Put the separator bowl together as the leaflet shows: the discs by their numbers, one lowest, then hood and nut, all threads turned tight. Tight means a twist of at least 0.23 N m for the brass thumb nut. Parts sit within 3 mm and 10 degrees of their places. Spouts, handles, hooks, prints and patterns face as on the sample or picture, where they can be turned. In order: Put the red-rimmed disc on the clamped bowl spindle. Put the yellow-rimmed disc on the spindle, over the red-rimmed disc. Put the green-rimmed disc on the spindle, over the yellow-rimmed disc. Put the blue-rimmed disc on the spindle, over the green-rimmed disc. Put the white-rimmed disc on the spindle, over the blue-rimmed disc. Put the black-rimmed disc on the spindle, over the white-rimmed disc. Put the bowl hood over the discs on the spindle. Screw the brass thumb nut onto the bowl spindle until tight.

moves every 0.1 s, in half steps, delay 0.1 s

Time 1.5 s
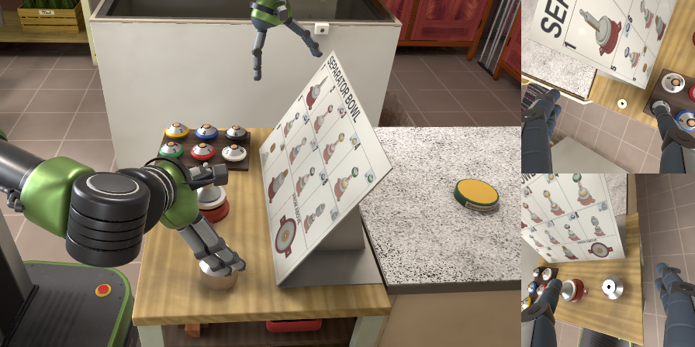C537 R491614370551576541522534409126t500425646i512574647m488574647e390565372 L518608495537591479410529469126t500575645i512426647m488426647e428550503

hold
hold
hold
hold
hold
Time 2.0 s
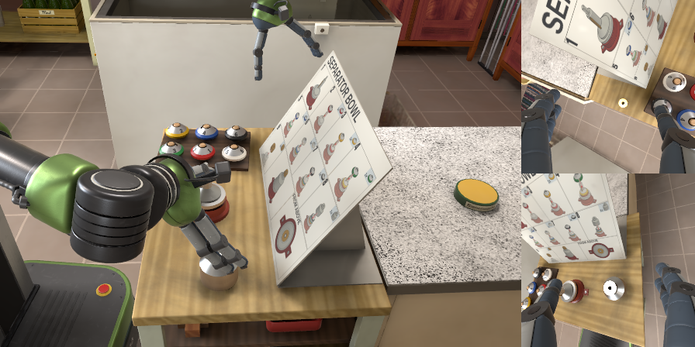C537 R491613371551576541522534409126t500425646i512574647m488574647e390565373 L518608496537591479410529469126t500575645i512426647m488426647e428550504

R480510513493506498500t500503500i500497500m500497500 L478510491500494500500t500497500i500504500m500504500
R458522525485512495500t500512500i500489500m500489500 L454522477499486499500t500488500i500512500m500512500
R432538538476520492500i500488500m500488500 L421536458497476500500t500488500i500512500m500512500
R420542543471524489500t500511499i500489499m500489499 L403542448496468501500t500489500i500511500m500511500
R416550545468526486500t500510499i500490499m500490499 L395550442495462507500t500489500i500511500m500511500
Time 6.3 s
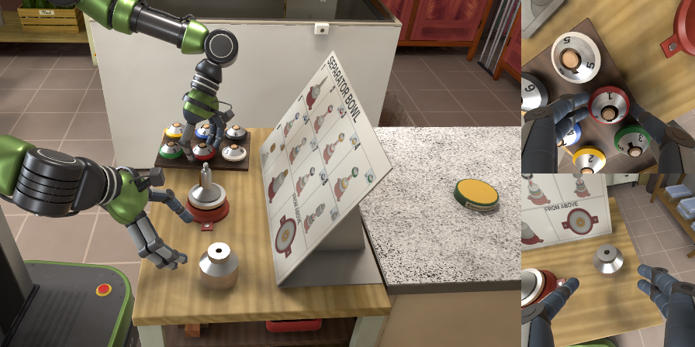C537 R471637383568573497496500400081t500450645i512549646m488549646e354569390 L471652469500600500440500420055t500538646i512466647m488466647e401564493

L499484501t500484496i500509498m500509498
L499468499500498500500t500486497i500510498
L501440486500490500500i500512498m500512498
L503418470500480500500
L507410442500470500500
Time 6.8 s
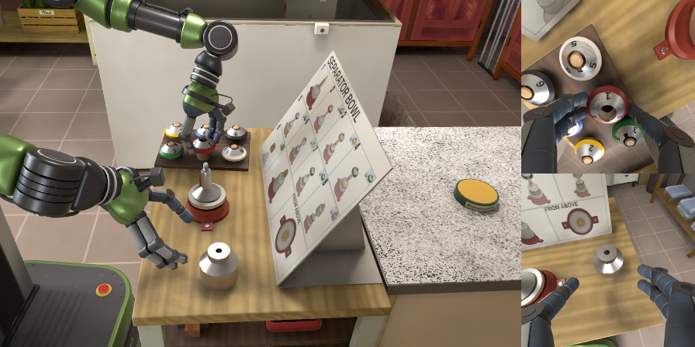C537 R471637383568573497496500400081t500450645i512549646m488549646e354569390 L471646468500600500443500418052t500534645i512465646m488466646e399565493

R497498500 L512416421500462500500
L512426407500456500500
L514434403500454500500
L516446399500454500500
L514458394499456499500
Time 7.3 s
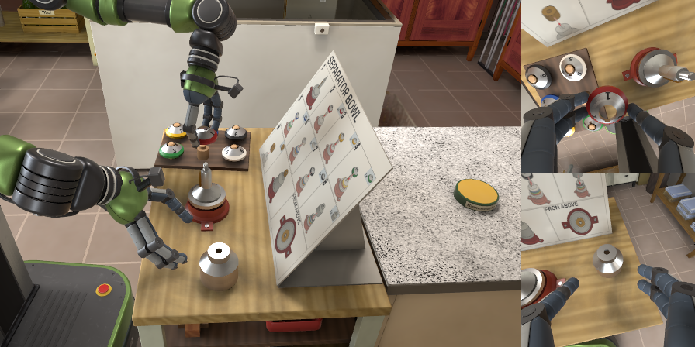C537 R471637383568573497496500400081t500450645i512549646m488549646e354569390 L474629451500600501469501405052t500534645i512465646m488466646e396566490

L514476394499458499500
L514488397499462499500
L514496414499470499500
L510500434497478500500
L506500462499486499500
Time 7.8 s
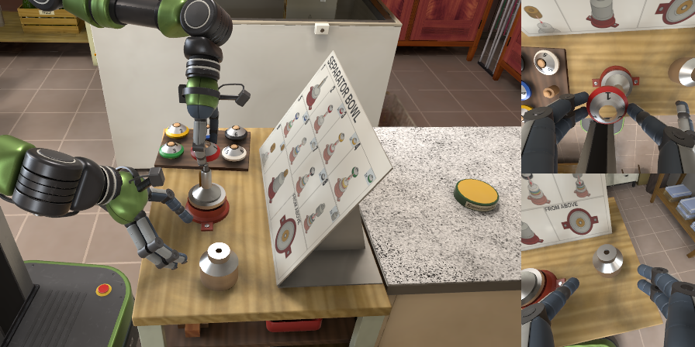C537 R471637383568573497496500400081t500450645i512549646m488549646e354569390 L477626429500600501496501400052t500534645i512465646m488466646e399564484

L501500483
hold
hold
hold
hold
hold
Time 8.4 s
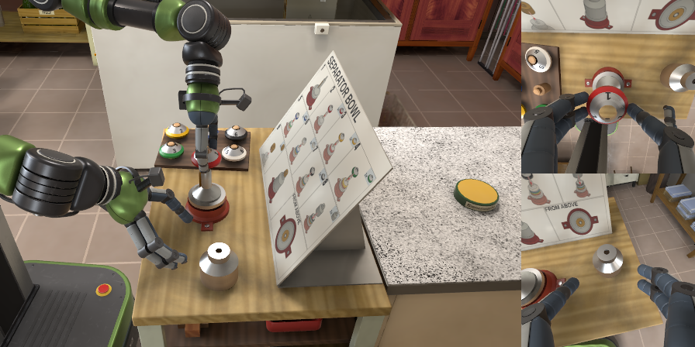C537 R471637383568573497496500400081t500450645i512549646m488549646e354569390 L478626426500600500501500400052t500534645i512465646m488466646e400564482

L497522503496498498500
L496544501493496498500
L494560503493496498500
L496558501
L496556501
L499556501499500499500
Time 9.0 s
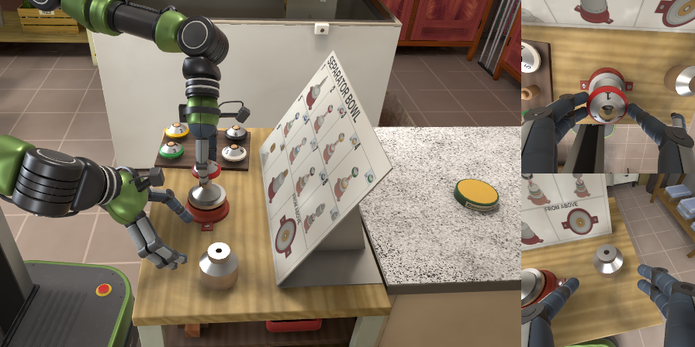C537 R471637383568573497496500400081t500450645i512549646m488549646e354569390 L477634426501600497503497400052t500534645i512465646m488466646e399564482

L499552501
L499544501
L499532501
L497520500
L497510500
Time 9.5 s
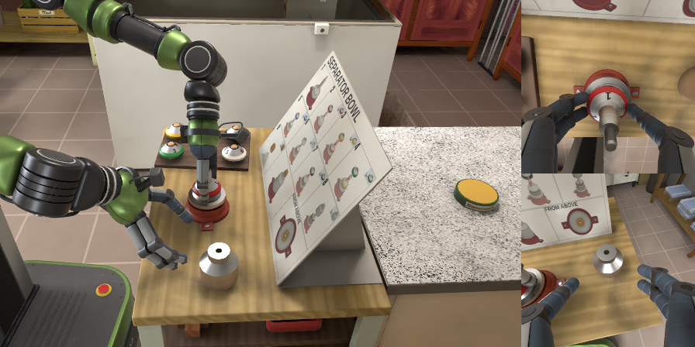C537 R471637383568573497496500400081t500450645i512549646m488549646e354569390 L477645426501600497503496400052t500534645i512465646m488466646e402563481

hold
hold
Lt500490499i500509499m500508499
Lt500497500i500503500m500503500
Lt500501500i500499500m500499500
L499496501t500502500i500498500m500498500
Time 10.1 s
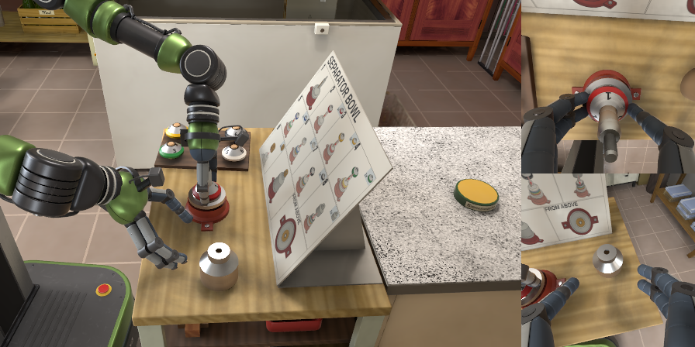C537 R471637383568573497496500400081t500450645i512549646m488549646e354569390 L477646426501600497503497400052t500535645i512465647m488466646e402563481

L499474501500502500500t500503500i500496500m500496500
L499442501500504500500t500503500i500495500m500495500
L497406506500508500500t500503500
L492388515501514499500i500498500
L481402547501518499500t500502500
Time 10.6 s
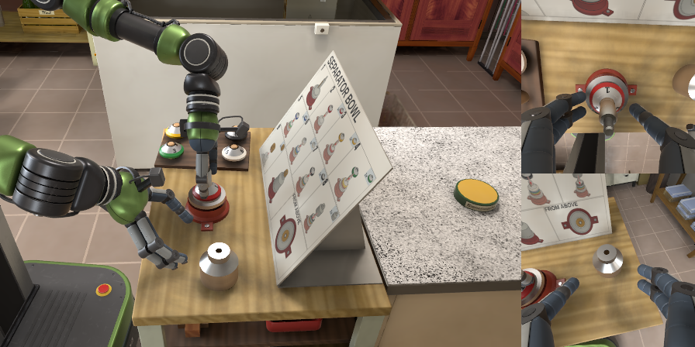C537 R471637383568573497496500400081t500450645i512549646m488549646e354569390 L477639426501600497501497400061t500539645i512461647m488461646e400564482

L465436583503520500500
L454476613501522501500
L449502625501522501500
L449520628501522501500
L449530625504522502500
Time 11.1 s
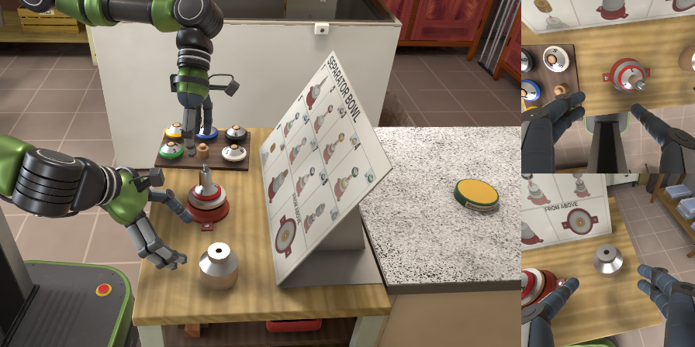C537 R471637383568573497496500400081t500450645i512549646m488549646e354569390 L471626442501600497486497401064t500541645i512460647m488460646e391567490

L451536624504524502500
L450540622504524502500
L450540622503522500500
L450540622503520500500
L454540613503518500500
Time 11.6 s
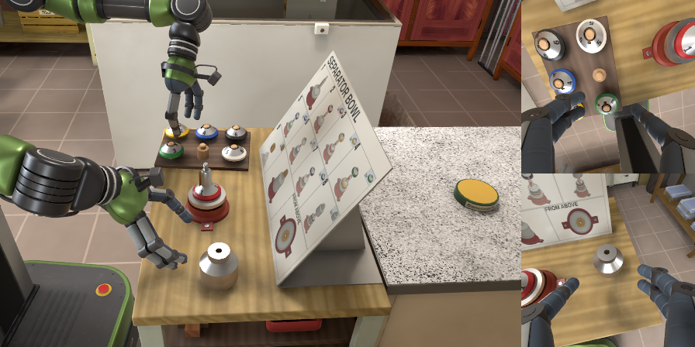C537 R471637383568573497496500400081t500450645i512549646m488549646e354569390 L460633469501600498470499405064t500541645i512460647m488460646e380569496

L458540602504518502500
L469542575504514502500
L478540550501510501500
L489528526
hold
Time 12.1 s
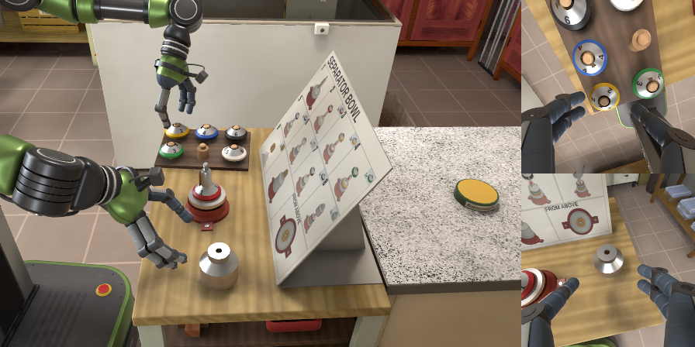C537 R471637383568573497496500400081t500450645i512549646m488549646e354569390 L453642489500600499459500409064t500541645i512460647m488460646e375570497

hold
hold
hold
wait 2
L499520499
L499540496
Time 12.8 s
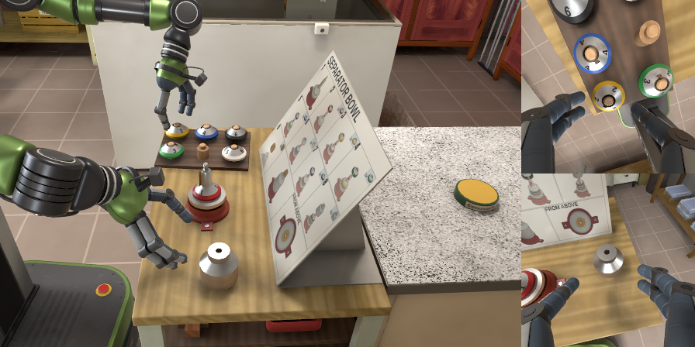C537 R471637383568573497496500400081t500450645i512549646m488549646e354569390 L452644490500600500458500409064t500541645i512460647m488460646e376570498

L499550496
L499542499
L497526500
hold
hold
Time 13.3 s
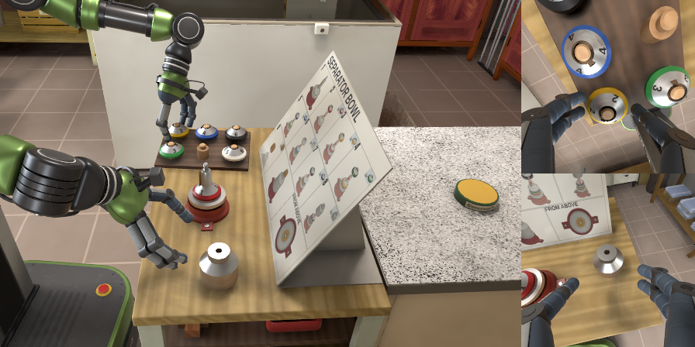C537 R471637383568573497496500400081t500450645i512549646m488549646e354569390 L452652490500600500458499409064t500541645i512460647m488460646e378570498

hold
Lt500496500i500504500m500504500
Lt500495500i500505500m500505500
Lt500495500i500505500
Lt500495500i500505500m500505500
Lt500495500i500505500m500501500
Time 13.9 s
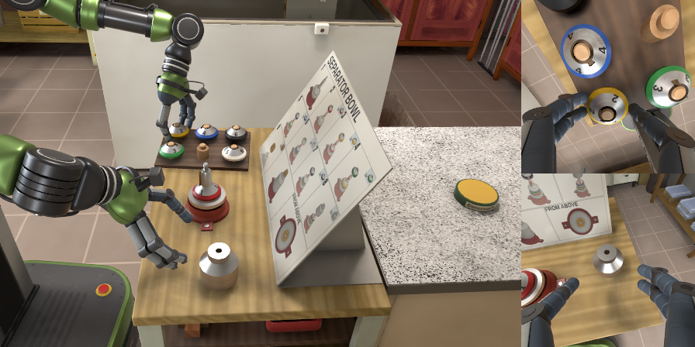C537 R471637383568573497496500400081t500450645i512549646m488549646e354569390 L452653490500600500458500409054t500536646i512465647m488464647e378570498

Lt500499500i500501500
L500498500t500494499i500504499m500504499
L500494500t500489498i500508499m500509499
L500484500t500486497i500511498m500511498
L500468497500498500500
L504442483500490500500t500487497i500511498m500512498
L511424462500480500500
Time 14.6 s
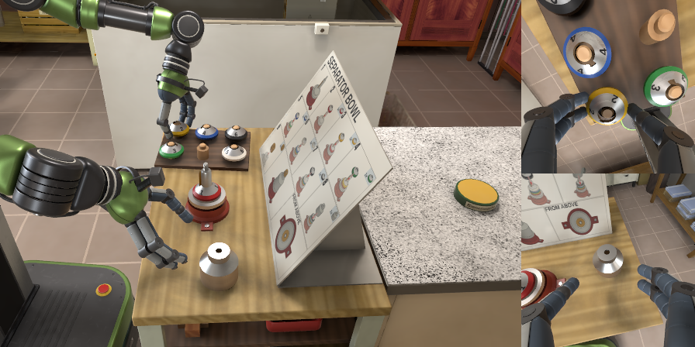C537 R471637383568573497496500400081t500450645i512549646m488549646e354569390 L452650490500600500458500409052t500534645i512466647m488465646e378570498

L524424432500468500500
L534438407500460500500
L541450394500456500500
L543458390500454500500
L543460393500454500500
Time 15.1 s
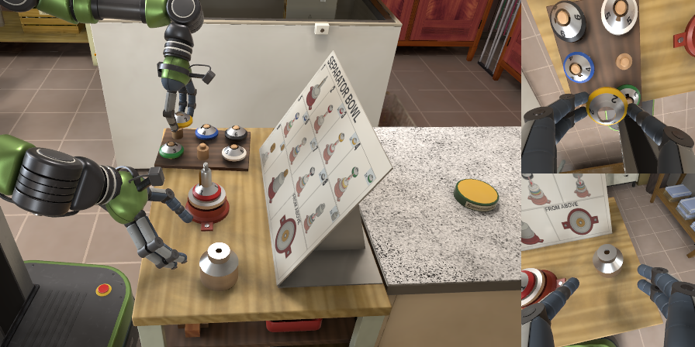C537 R471637383568573497496500400081t500450645i512549646m488549646e354569390 L458637476500600500479500402052t500534645i512466647m488465646e376570497

L540462393499454499500
L540460396499454499500
L540462396499454499500
L541466391499454499500
L543474390499454499500
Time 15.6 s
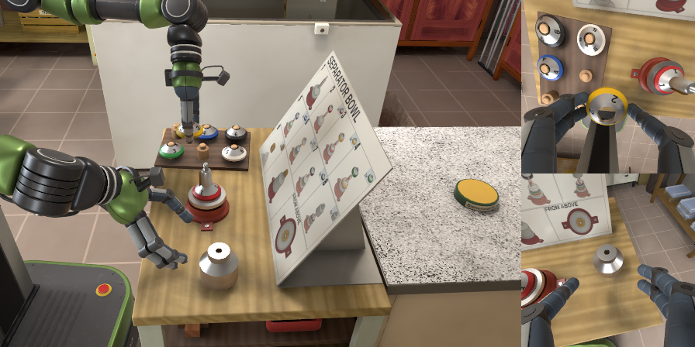C537 R471637383568573497496500400081t500450645i512549646m488549646e354569390 L467629453499600501513501401052t500534645i512466647m488465646e382569493

L541484391499456499500
L537494398499462499500
L530500415499470499500
L523500436499478499500
L513500464
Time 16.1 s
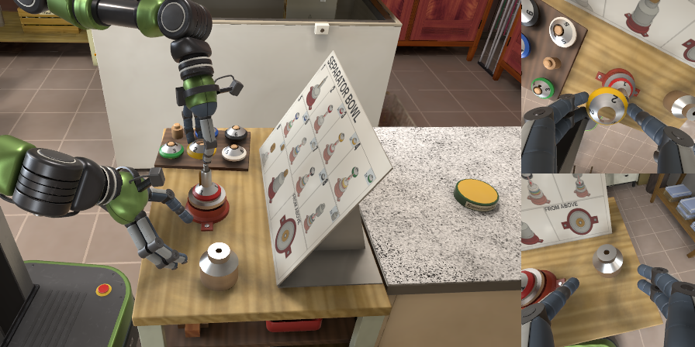C537 R471637383568573497496500400081t500450645i512549646m488549646e354569390 L476626431500600501542501409052t500534645i512466647m488465646e392567486

L505498485
hold
hold
hold
hold
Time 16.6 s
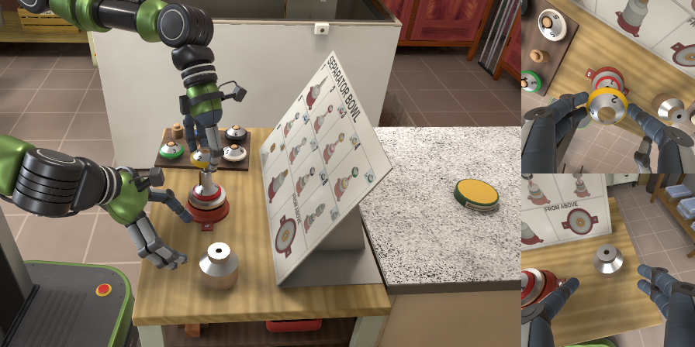C537 R471637383568573497496500400081t500450645i512549646m488549646e354569390 L478626426500600500547500412052t500534645i512466647m488465646e394566483

hold
L499522501500498500500
L499544501
L499558501
L500556500
L499554501
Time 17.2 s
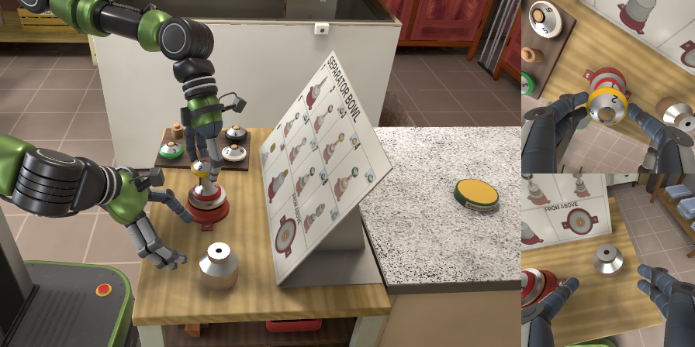C537 R471637383568573497496500400081t500450645i512549646m488549646e354569390 L478633426500600500548500412052t500534645i512466647m488465646e394566483

L499552501
L499546501
L499540501
L499530501
L499520501
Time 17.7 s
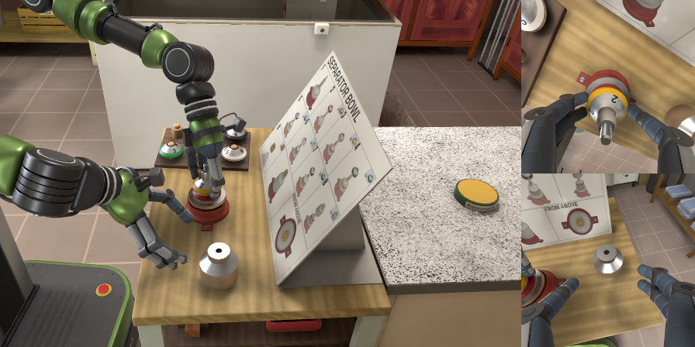C537 R471637383568573497496500400081t500450645i512549646m488549646e354569390 L478643426500600500548500412052t500534645i512466647m488465646e396565482

L497510500
L497502500
hold
hold
Lt500491499i500509499m500509499
Lt500497500i500503500m500503500
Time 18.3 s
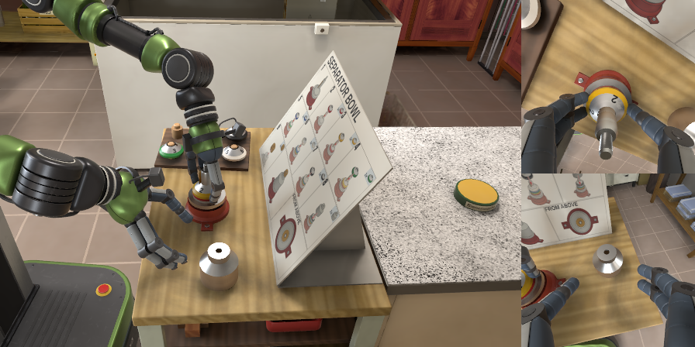C537 R471637383568573497496500400081t500450645i512549646m488549646e354569390 L478645426500600500548500412052t500534645i512466647m488465646e397565482

Lt500501500i500499500m500499500
L499494501t500502500i500498500m500498500
L499474501500502500500t500503500i500497500m500497500
L499446501500508500500t500504500i500496500m500496500
L497412503500518500500
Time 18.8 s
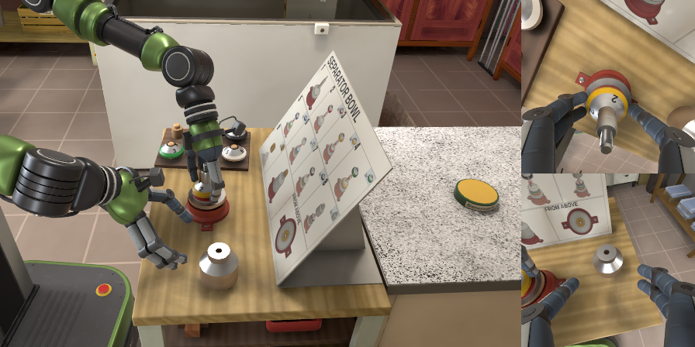C537 R471637383568573497496500400081t500450645i512549646m488549646e354569390 L478643426500600500547500412057t500537645i512463647m488462646e397565482

L492396512500528500500t500503500m500498500
L474408540500536500500t500502500
L457438572500542500500
L442474594500544500500
L438502604500544500500
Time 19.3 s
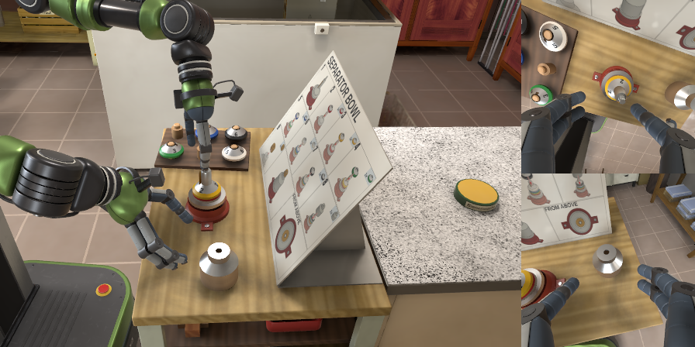C537 R471637383568573497496500400081t500450645i512549646m488549646e354569390 L474626433500600500526500403063t500540645i512461647m488460646e392567486

L438524604501544501500
L439538602501544501500
L439548599501544501500
L439552597501542501500
L444554590500540500500
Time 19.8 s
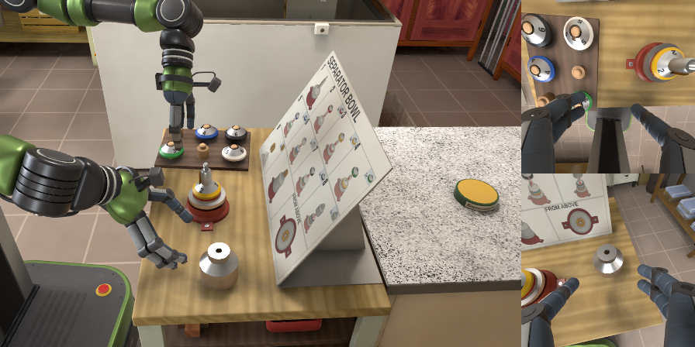C537 R471637383568573497496500400081t500450645i512549646m488549646e354569390 L461632455500600500493500400063t500541645i512461647m488460646e379569494

L450554579500534500500
L462550559500526500500
L474544540501520501500
L486528521
L494514508
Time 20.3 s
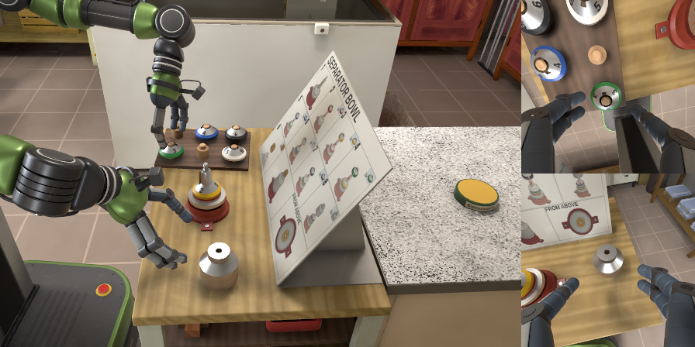C537 R471637383568573497496500400081t500450645i512549646m488549646e354569390 L452643469500600500472500404063t500541645i512461647m488460646e373570496

hold
hold
hold
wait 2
L499522499
L499542499
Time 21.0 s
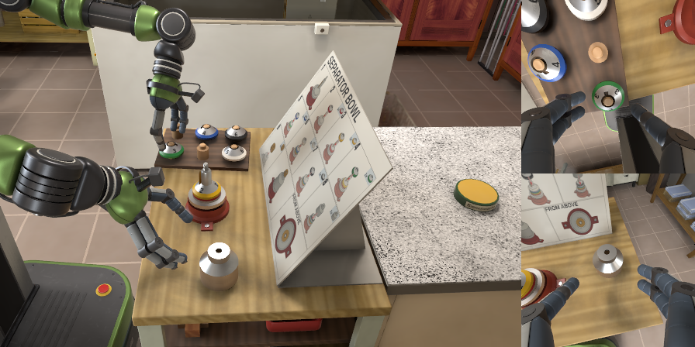C537 R471637383568573497496500400081t500450645i512549646m488549646e354569390 L452644469500600500471500404063t500541645i512461647m488460646e373570496

L497550500
L499542501
L499524501
hold
L497502500
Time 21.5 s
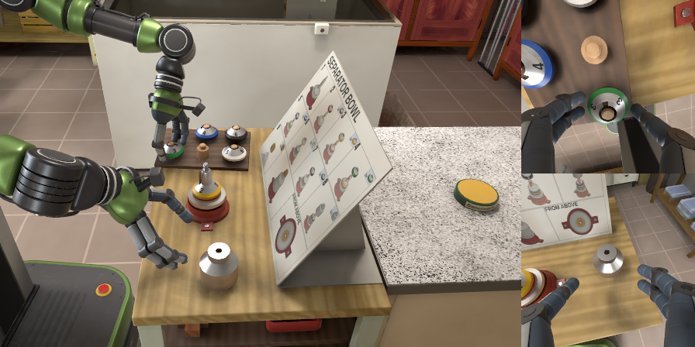C537 R471637383568573497496500400081t500450645i512549646m488549646e354569390 L452652469500600500471500404063t500541645i512461647m488460646e376570496

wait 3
Lt500496500i500504500m500504500
Lt500495500i500505500m500505500
Lt500495500i500505500
Lt500495500i500505500m500505500
Lt500500501i500505500m500505500
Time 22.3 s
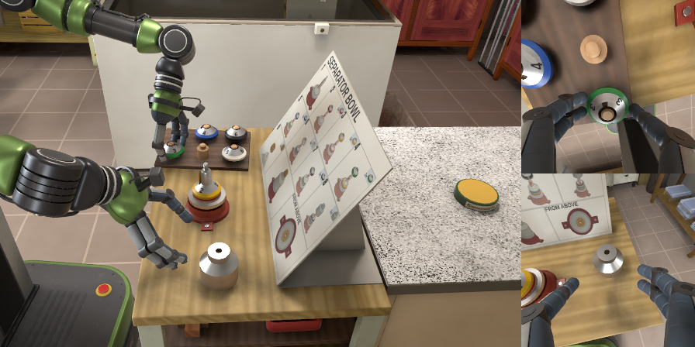C537 R471637383568573497496500400081t500450645i512549646m488549646e354569390 L452653469500600500471500404056t500537645i512464647m488464647e376570496

Lt500501500i500500499m500505500
L500498500t500496500i500502500m500502500
L500494500t500489498i500505499m500504499
L499486499499498499500t500484497i500510499m500508499
L497474500497498494500i500511498m500509498
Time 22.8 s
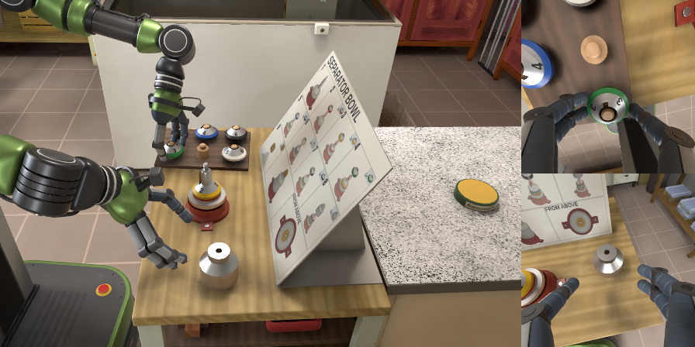C537 R471637383568573497496500400081t500450645i512549646m488549646e354569390 L452652469500600500471500404054t500536646i512465647m488466647e376570496

L496468501495500483500t500486497i500512498m500511498
L494462503491500470500i500513498
L491464502486500461500
L493464501486500458500
L496470501489500464500
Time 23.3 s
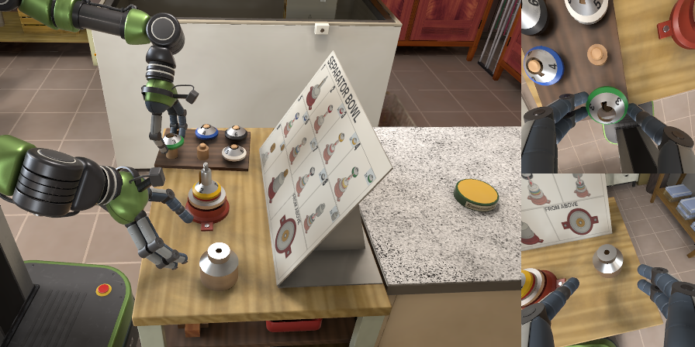C537 R471637383568573497496500400081t500450645i512549646m488549646e354569390 L452646469514599495472500404052t500534645i512465647m488466647e366570497

L497474500493504471500
L499484501501526480500
L499492501513554485500
L499498501529586487500
L499498499537608487500
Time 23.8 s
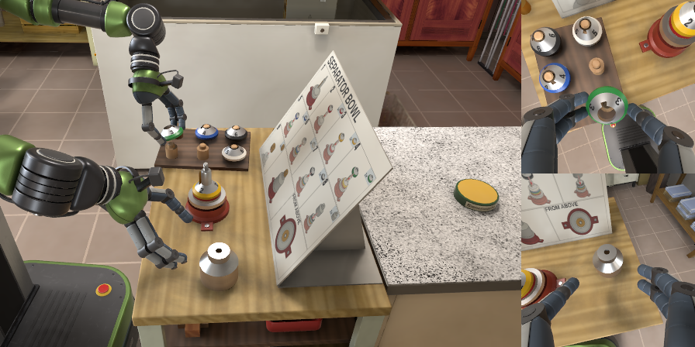C537 R471637383568573497496500400081t500450645i512549646m488549646e354569390 L452641469532594489460503408052t500534645i512465647m488466647e357569498

L499498499543622488500
L497498500544626486500
L497498500544628486500
L497498500544628486500
L499498499544628486500
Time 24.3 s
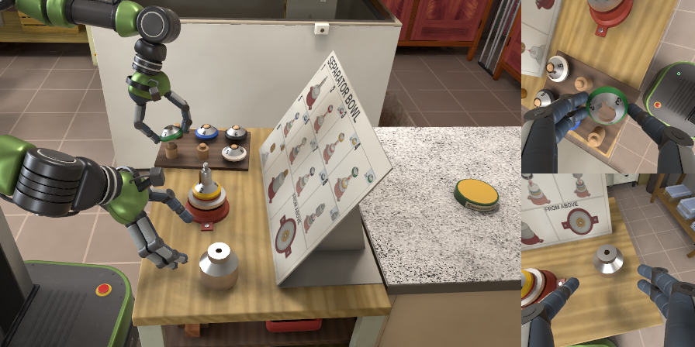C537 R471637383568573497496500400081t500450645i512549646m488549646e354569390 L452641469533594489408530475052t500534645i512465647m488466647e366570498

L497498500546628485500
L497500500546626485500
L499498501544624486500
L499498501539608489500
L499496499532588490500
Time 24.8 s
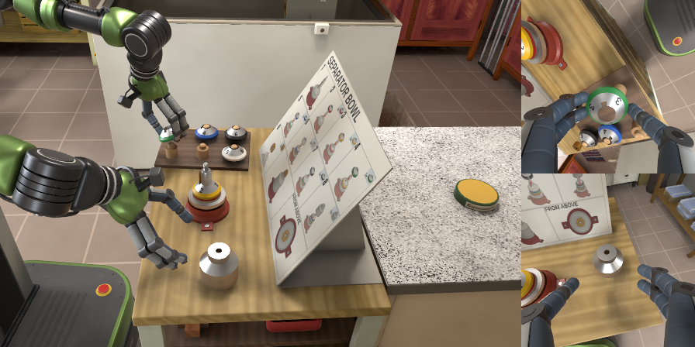C537 R471637383568573497496500400081t500450645i512549646m488549646e354569390 L452641469533594488433532567052t500534645i512465647m488466647e367570498

L508488482523560495500
L520476463515540502500
L537462439514530509500
L546454425515530513500
L549450420515532516500
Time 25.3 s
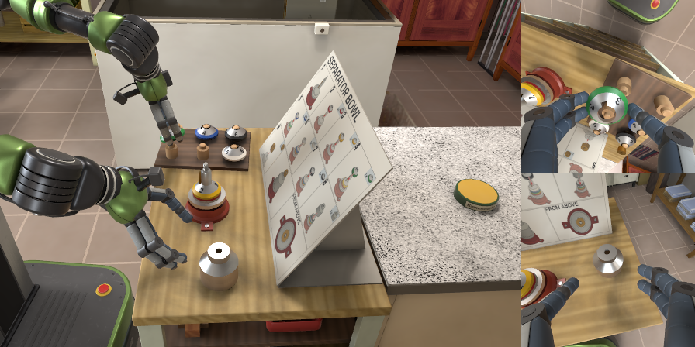C537 R471637383568573497496500400081t500450645i512549646m488549646e354569390 L455638464529595490473518595052t500534645i512465647m488466647e370570497

L549450420513532518500
L547452421513534518500
L547456421512534516500
L549466420511536517500
L549474417511536517500
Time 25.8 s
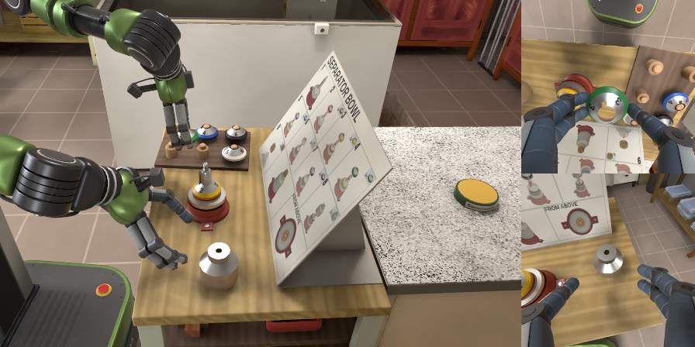C537 R471637383568573497496500400081t500450645i512549646m488549646e354569390 L465628447515599495496506600052t500534645i512465647m488466647e388567483

L550486416508534517500
L546494420506530516500
L540500434504524513500
L530500450502518509500
L517498471
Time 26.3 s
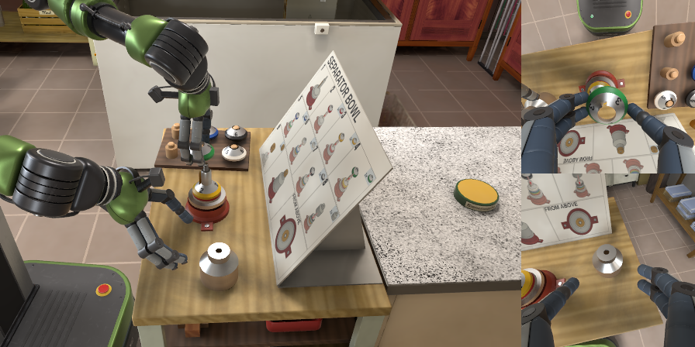C537 R471637383568573497496500400081t500450645i512549646m488549646e354569390 L475626430502600499519500598052t500534645i512465647m488466647e405558468

hold
hold
L499498501
hold
hold
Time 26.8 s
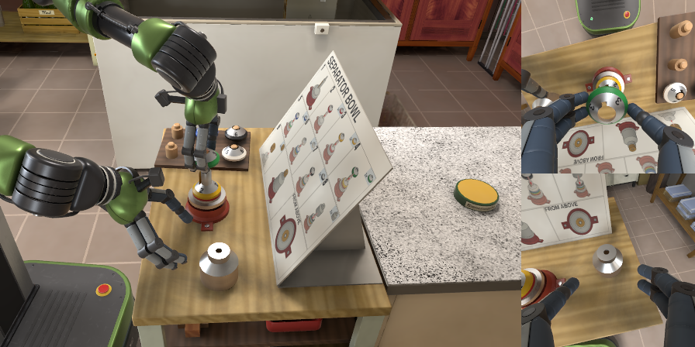C537 R471637383568573497496500400081t500450645i512549646m488549646e354569390 L477626426500600500523500597052t500534645i512465647m488466647e408555464

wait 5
L497500503
hold
hold
L497498503
hold
hold
L498520504
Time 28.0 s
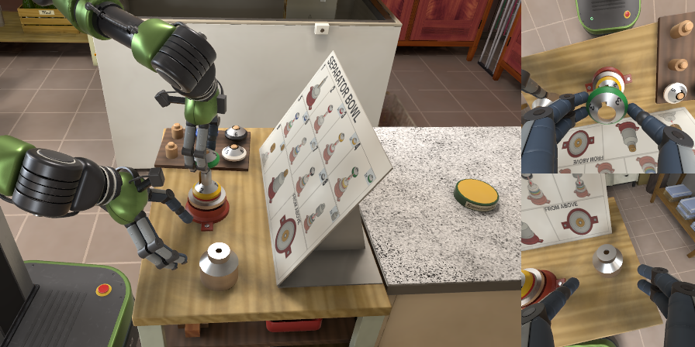C537 R471637383568573497496500400081t500450645i512549646m488549646e354569390 L477626426500600500523500597052t500534645i512465647m488466647e408555464

L500540506
L500554506
L501554504500500500500
L500550503
L499546501
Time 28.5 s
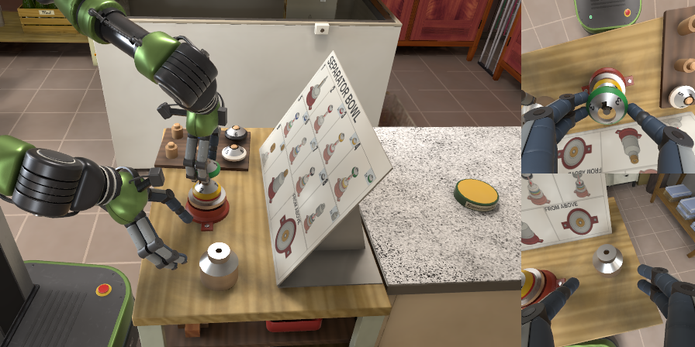C537 R471637383568573497496500400081t500450645i512549646m488549646e354569390 L478634427500600500523500597052t500534645i512465647m488466647e410554463

L499542501
L497536503
L499526501
L497518503
hold
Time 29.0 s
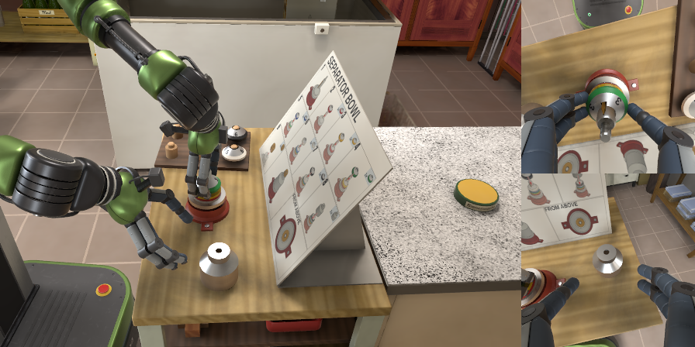C537 R471637383568573497496500400081t500450645i512549646m488549646e354569390 L478643427500600500523500597052t500534645i512465647m488466647e413551460

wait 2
Lt500490498i500510498m500509498
Lt500497500i500503500m500503500
Lt500501500i500499500m500499500
L499494501t500502500i500498500m500498500
L499474501500502500500t500503500i500497500m500496500
L497446503500506500500t500504500i500496500m500496500
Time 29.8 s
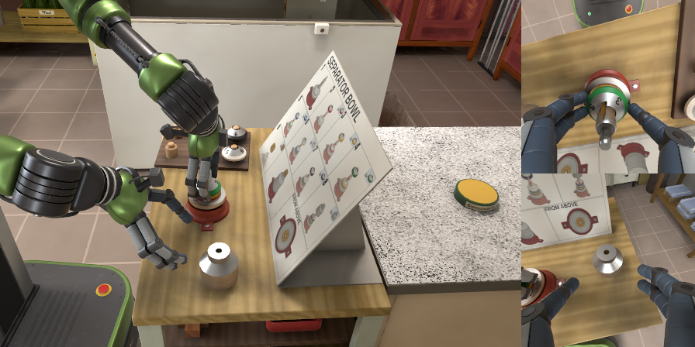C537 R471637383568573497496500400081t500450645i512549646m488549646e354569390 L478644427500600500523500597055t500536645i512464647m488464647e414550460

L497414508500514500500t500504500i500496500m500496500
L495398521500522500500i500498500
L491414552500526500500
L486446589500530500500
L484482615500532500500
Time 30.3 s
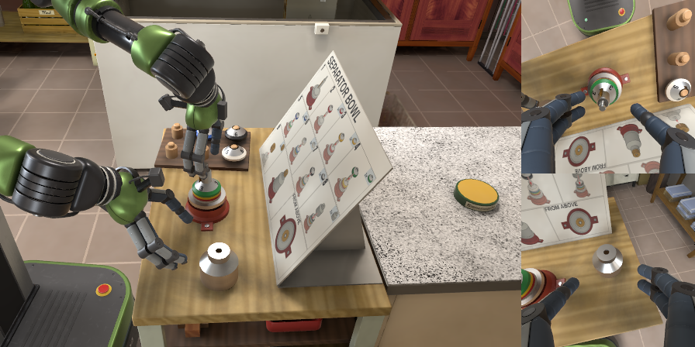C537 R471637383568573497496500400081t500450645i512549646m488549646e354569390 L478628429500600500533500594063t500540645i512460647m488460647e406558467

L485504628500534500500
L485520628500534500500
L482530625501534499500
L482536622501534499500
L484538621501534499500
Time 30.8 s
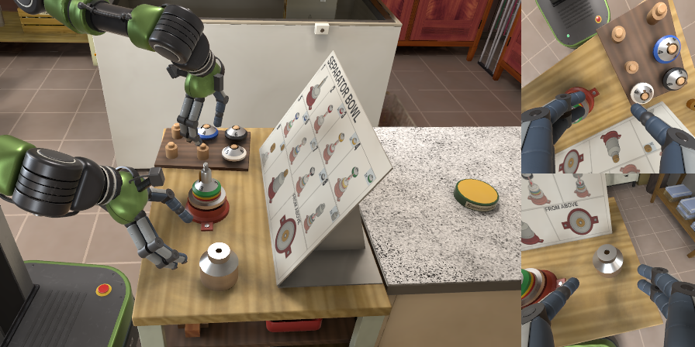C537 R471637383568573497496500400081t500450645i512549646m488549646e354569390 L475628454500600499555501583063t500541645i512460647m488460647e391567484

L484540621501532499500
L485540620501530499500
L485542611501528499500
L486540597500526500500
L488540573501520499500
